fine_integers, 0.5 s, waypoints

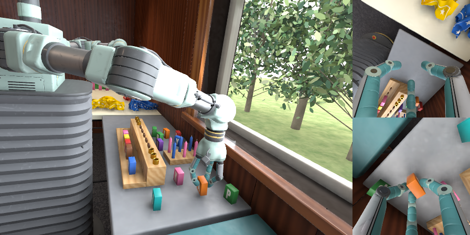R 559 -409 55, 0 0 -100, -31 95 0, 21, tips 0 -13 146, 25 14 149, -11 9 146. L 365 397 203, 0 0 -100, 54 84 0, 49, tips 0 33 146, 28 -17 147, -28 -17 147. Base. Camera 230 -884 427, 37 88 -29, 93 -36 11
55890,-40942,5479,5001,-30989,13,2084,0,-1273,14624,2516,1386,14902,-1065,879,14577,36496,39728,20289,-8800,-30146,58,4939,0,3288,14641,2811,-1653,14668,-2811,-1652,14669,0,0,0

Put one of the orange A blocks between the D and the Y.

43432,-28362,16314,6374,-30620,-46,623,0,-1214,14596,1961,1142,14717,-785,957,14472,36440,39743,20307,-8801,-30152,52,5000,0,3311,14647,2818,-1663,14671,-2818,-1661,14672,10,-2,-1
